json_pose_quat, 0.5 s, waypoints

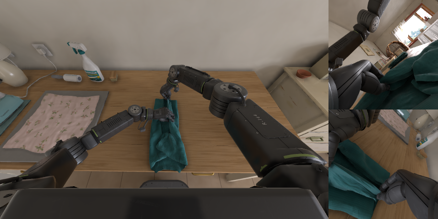R 615 -24 837, -5 -28 -96, 17 94 -28, 0, tips 13 33 105, 18 43 106, 4 39 105, -11 38 103, -23 40 92. L 455 -43 841, 4 -66 -75, -5 75 -66, 0, tips 13 -31 105, 18 -43 106, 4 -43 106, -10 -38 102, -23 -40 92. Base. Head 0 54. Camera 127 0 1403, 58 0 -82, 0 -100 0
{"right": {"position": [0.615, -0.024, 0.837], "rotation": [0.011, -0.090, -0.986, 0.141], "gripper": 0.000, "thumb": [0.013, 0.033, 0.105], "index": [0.018, 0.043, 0.106], "middle": [0.004, 0.039, 0.105], "ring": [-0.011, 0.038, 0.103], "little": [-0.023, 0.040, 0.092]}, "left": {"position": [0.455, -0.043, 0.841], "rotation": [0.011, -0.033, 0.934, -0.355], "gripper": 0.000, "thumb": [0.013, -0.031, 0.105], "index": [0.018, -0.043, 0.106], "middle": [0.004, -0.043, 0.106], "ring": [-0.010, -0.038, 0.102], "little": [-0.023, -0.040, 0.092]}, "base": [0.000, 0.000, 0.000], "head": [-0.002, 0.950]}

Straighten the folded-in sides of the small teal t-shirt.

{"right": {"position": [0.615, -0.009, 0.829], "rotation": [0.011, -0.112, -0.985, 0.130], "thumb": [0.018, 0.069, 0.083], "index": [0.015, 0.021, 0.094], "middle": [0.005, 0.029, 0.099]}, "left": {"position": [0.455, -0.034, 0.836], "rotation": [0.010, -0.033, 0.929, -0.369], "thumb": [0.018, -0.070, 0.083], "index": [0.015, -0.019, 0.094], "middle": [0.004, -0.031, 0.099]}}
